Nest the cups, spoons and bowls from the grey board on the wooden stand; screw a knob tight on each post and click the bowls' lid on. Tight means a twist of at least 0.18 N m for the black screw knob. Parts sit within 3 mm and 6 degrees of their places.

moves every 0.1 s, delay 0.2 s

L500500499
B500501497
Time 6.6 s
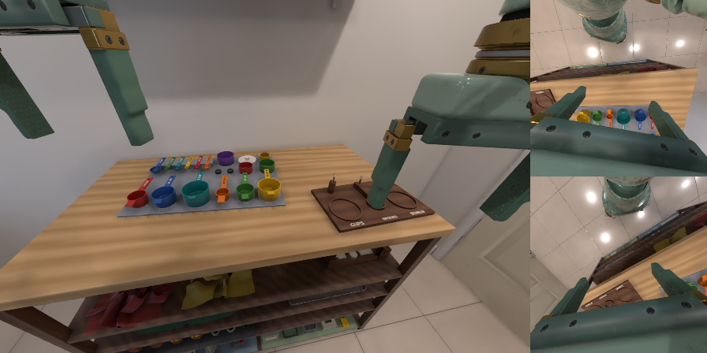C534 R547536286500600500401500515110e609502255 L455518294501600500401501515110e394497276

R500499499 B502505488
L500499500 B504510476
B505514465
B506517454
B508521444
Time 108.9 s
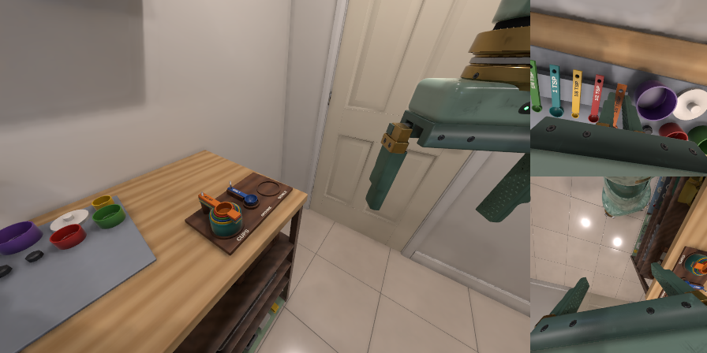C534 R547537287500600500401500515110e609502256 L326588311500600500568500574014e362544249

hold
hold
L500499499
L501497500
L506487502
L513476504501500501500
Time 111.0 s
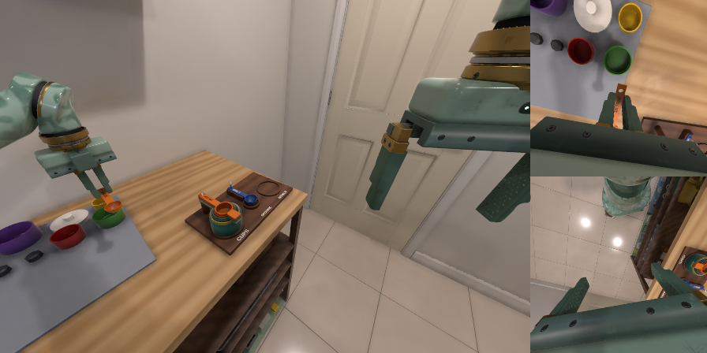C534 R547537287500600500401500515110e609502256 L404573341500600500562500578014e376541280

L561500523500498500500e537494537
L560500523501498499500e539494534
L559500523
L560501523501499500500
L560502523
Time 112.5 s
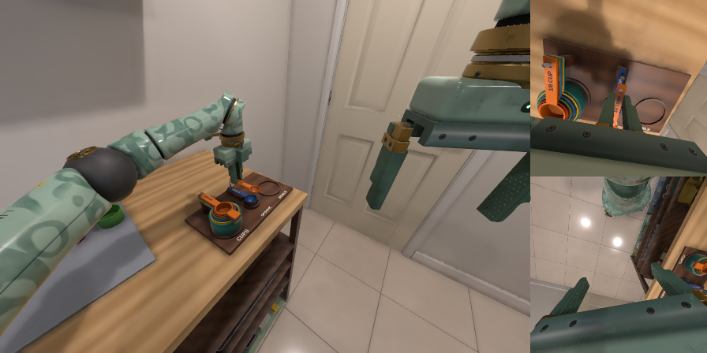C534 R547537286500600500401500515110e609502255 L477585368500600500558500581014e433542312

hold
hold
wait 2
L496500501
L493500503
L491500504
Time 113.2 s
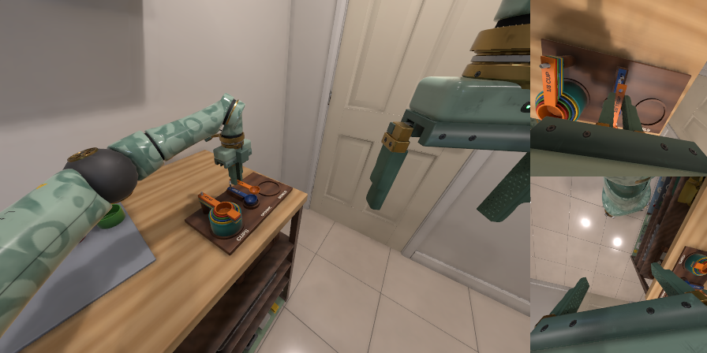C534 R547537286500600500401500515110e609502255 L476585369500600500558500581014e433542312

L492501504
L495502503
L498503501
L500505499
L500507499
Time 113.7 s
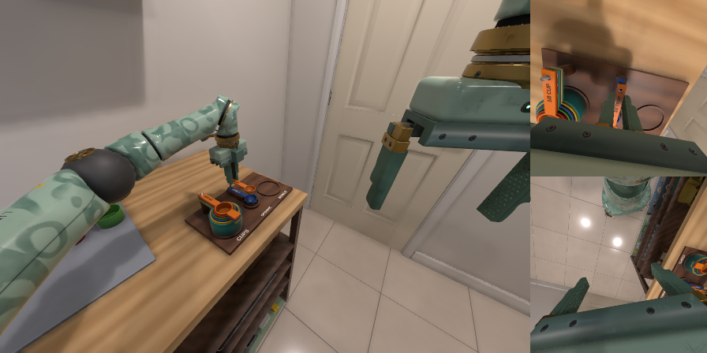C534 R547537286500600500401500515110e609502255 L473586370500600500558500581014e432543312

L500505499
L500502500
hold
hold
hold
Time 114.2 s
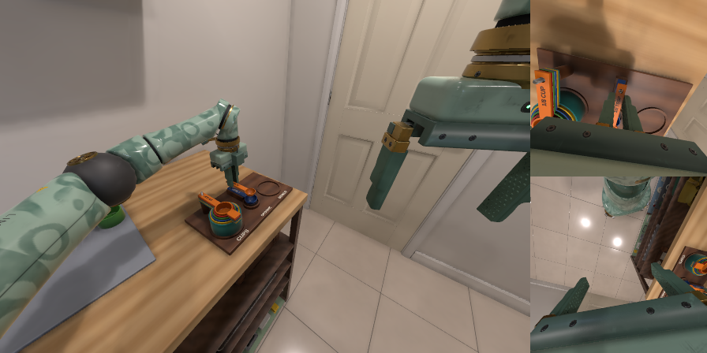C534 R547537286500600500401500515110e609502255 L473589370500600500558500581014e432544312

L500500499
L501500499
L501501500
L501503500
L500505499
L500505499
L500505499
L500505500
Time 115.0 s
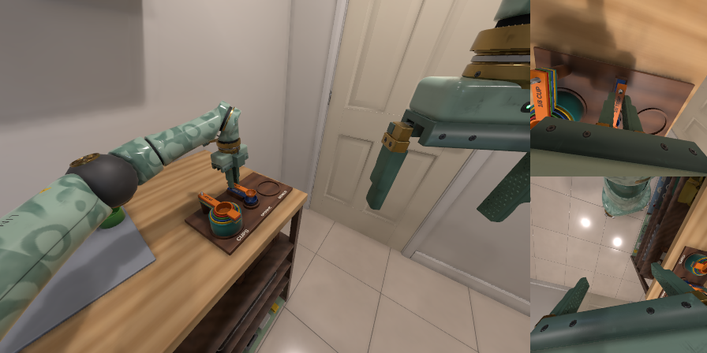C534 R547537286500600500401500515110e609502255 L473591370500600500558500581014e432545312

L500504500
L500504499
L500505499
L500505499
L500504500
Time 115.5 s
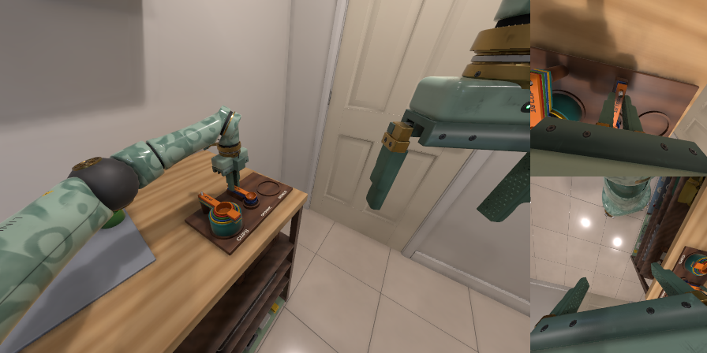C534 R547537286500600500401500515110e609502255 L474593370500600500558500581014e432547312

hold
hold
L500500499500500500516
hold
hold
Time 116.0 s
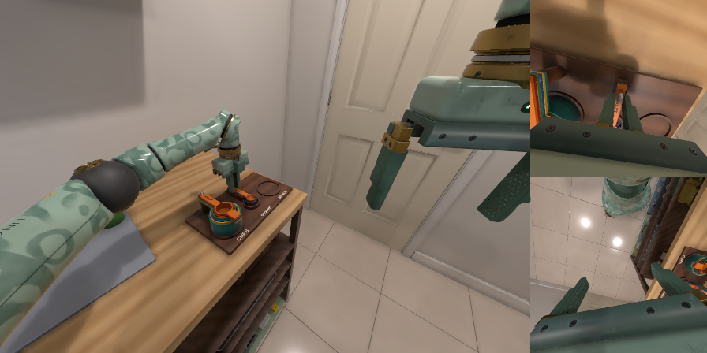C534 R547537286500600500401500515110e609502256 L474595371500600500558500581014e432548312

hold
L500497500
L500487500
L499474499
L495460496
